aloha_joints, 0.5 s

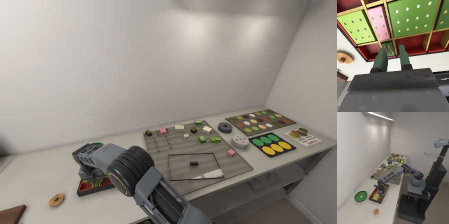R joints -40 49 70 0 60 -136, 502 368 61, 2 1 -100, -6 -100 -1, 30. Torso joints 490. Base. Head -18 31. Camera 25 139 691, 81 -27 -51, -31 -95 0
[-0.695, 0.856, 1.223, -0.005, 1.043, -2.382, 0.32, 0.490, 0.000, 0.000, 0.000, -0.318, 0.540]

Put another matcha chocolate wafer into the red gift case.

[-0.488, 0.665, 1.526, -0.035, 0.912, -2.281, 0.41, 0.490, 0.000, 0.000, 0.000, -0.318, 0.540]
